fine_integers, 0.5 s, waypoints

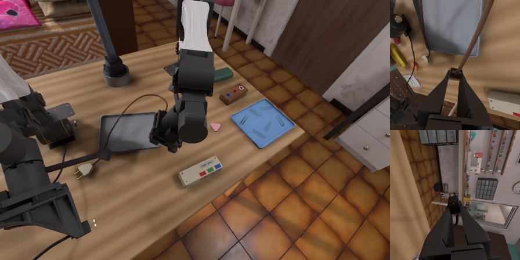R 505 -293 148, 96 -12 -27, 28 16 95, 17. L 372 -51 92, -19 -51 -84, 62 60 -50, 21. Camera 649 -205 559, -39 45 -80, 62 77 13
50547,-29311,14823,13137,14175,8614,1700,37174,-5119,9229,10901,28054,-8851,2140

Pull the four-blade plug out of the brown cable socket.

47785,-20887,13580,11936,17287,11174,700,42545,-10875,10626,11208,24039,-9318,1138
